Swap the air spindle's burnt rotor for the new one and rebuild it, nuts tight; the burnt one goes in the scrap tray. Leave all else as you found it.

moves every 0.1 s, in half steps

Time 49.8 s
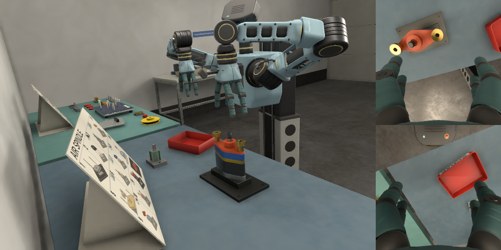C519 R497559542500600500524500403112t519434631i519566631m481566631r481434631e485517617 L530558451500600500475500597112t519566631i519434631m481434631r481566631e605514455

R500500503 L502498504
R502494504 L502492504
R502480504e501482498 L500480503e498482499
R503460502e501464498 L502462501e498466499
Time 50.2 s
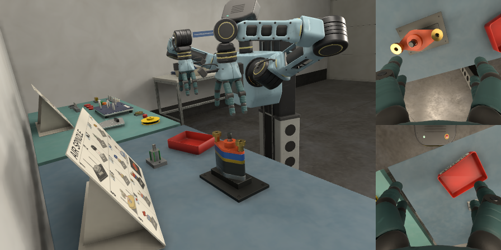C519 R496557542500600500524500403112t519434631i519566631m481566631r481434631e485516617 L529556451500600500475500597112t519566631i519434631m481434631r481566631e605514455

R503444502e501450498 L502446501e498452499
R503440502e501446498 L503438502e498448499
R500442503e501446498 L502440504e498446499
R500448503e498448499 L502446504e498448499
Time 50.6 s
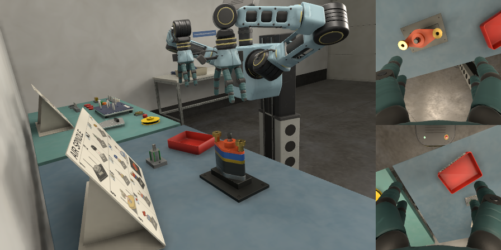C519 R497547542500600500525500403112t519434631i519566631m481566631r481434631e485508617 L530546451500600500475500597112t519566631i519434631m481434631r481566631e605505455

R500460503e497454500 L500460503e501450498
hold
hold
hold
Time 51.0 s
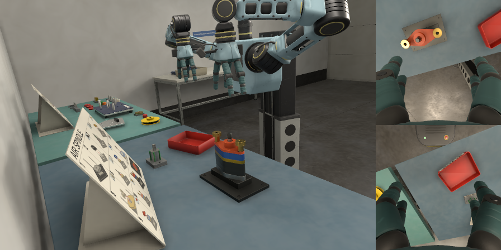C519 R496543542500600500524500403112t519434631i519566631m481566631r481434631e485502617 L529543451500600500475500597112t519566631i519434631m481434631r481566631e605499455

hold
hold
B500505506
B499514517
B498525531
